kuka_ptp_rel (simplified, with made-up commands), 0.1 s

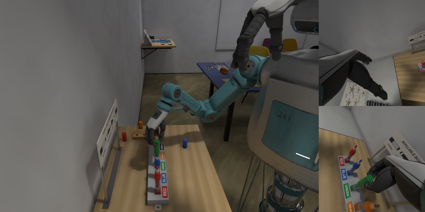R joints 19 29 10 114 37 -92 -2, 476 -353 965, 0 3 -100, 99 14 1, 19, tips 16 28 124, 24 62 125, 7 61 125. L joints 123 7 -60 75 72 -115 61, 472 28 1383, 0 0 -100, -100 0 0, 96, tips 15 12 123, 21 -106 124, 4 -106 125. Torso joints 350. Base. Camera 834 252 1465, -48 -77 -43, -85 53 -1

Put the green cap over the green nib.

R: PTP_REL {A1 0.24, A2 0.08, A3 -0.01, A4 0.04, A5 0.09, A6 -0.26, A7 0.10}
R: GRIP(20.5)
R: SET_index({index_x -0.1, index_y 1.2, index_z 0.0})
R: SET_middle({middle_x 0.0, middle_y 1.1, middle_z 0.1})
L: PTP_REL {A1 0.00, A2 -0.02, A3 -0.02, A4 -0.05, A5 -0.01, A6 0.02, A7 -0.03}
